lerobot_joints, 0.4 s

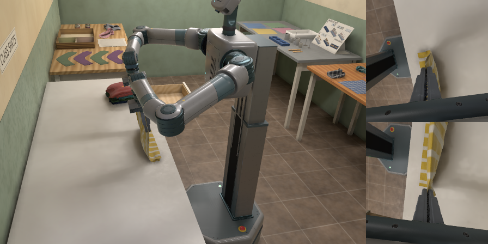R joints 84 44 -94 120 92 -86 -14, 470 -185 966, -16 4 -99, 99 1 -16, 3. L joints 75 34 -82 118 88 -95 -7, 470 115 965, -16 -4 -99, 99 0 -16, 3. Torso joints 776. Base. Camera 679 1534 1805, -23 -84 -49, -97 24 4
{"right_j1.pos": 83.8, "right_j2.pos": 43.9, "right_j3.pos": -93.5, "right_j4.pos": 120.3, "right_j5.pos": 91.5, "right_j6.pos": -85.6, "right_j7.pos": -14.0, "right_grip.pos": 2, "left_j1.pos": 74.6, "left_j2.pos": 34.2, "left_j3.pos": -81.8, "left_j4.pos": 118.0, "left_j5.pos": 87.8, "left_j6.pos": -94.5, "left_j7.pos": -6.8, "left_grip.pos": 2, "t1.pos": 775.9, "forward.pos": 0.0, "left.pos": 0.0, "turn_left.pos": 0.0}

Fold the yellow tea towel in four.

{"right_j1.pos": 80.7, "right_j2.pos": 40.7, "right_j3.pos": -94.1, "right_j4.pos": 108.8, "right_j5.pos": 90.2, "right_j6.pos": -84.3, "right_j7.pos": -22.4, "right_grip.pos": 0, "left_j1.pos": 72.7, "left_j2.pos": 31.8, "left_j3.pos": -83.0, "left_j4.pos": 106.4, "left_j5.pos": 85.6, "left_j6.pos": -93.1, "left_j7.pos": -16.1, "left_grip.pos": 5, "t1.pos": 776.0, "forward.pos": -0.2, "left.pos": 0.0, "turn_left.pos": 0.0}
